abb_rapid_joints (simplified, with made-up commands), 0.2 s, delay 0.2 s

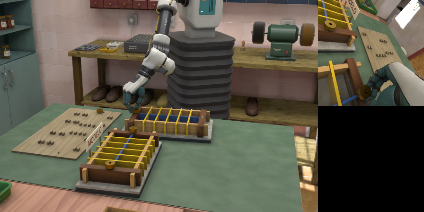R joints 28 19 70 -17 -83 66, 516 -484 83, 0 0 -100, 28 -96 0, 5, tips 11 38 121, 22 66 125, 6 50 118, -10 43 56, -22 42 51. Torso joints 441. Base. Camera 2014 -783 640, -91 24 -34, 26 97 0
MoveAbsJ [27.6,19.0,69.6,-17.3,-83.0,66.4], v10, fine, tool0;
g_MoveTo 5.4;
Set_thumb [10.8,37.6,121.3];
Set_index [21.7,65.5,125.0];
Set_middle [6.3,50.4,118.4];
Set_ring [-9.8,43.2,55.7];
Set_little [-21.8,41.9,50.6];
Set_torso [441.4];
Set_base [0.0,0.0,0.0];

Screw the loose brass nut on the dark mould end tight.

MoveAbsJ [30.0,17.9,66.5,-19.5,-84.7,70.4], v80, fine, tool0;
g_MoveTo 0.5;
Set_thumb [23.5,70.4,105.6];
Set_index [19.9,38.4,115.1];
Set_middle [5.1,43.0,116.6];
Set_ring [-10.2,42.8,55.7];
Set_little [-21.4,41.9,50.5];
Set_base [-0.1,0.0,0.1];
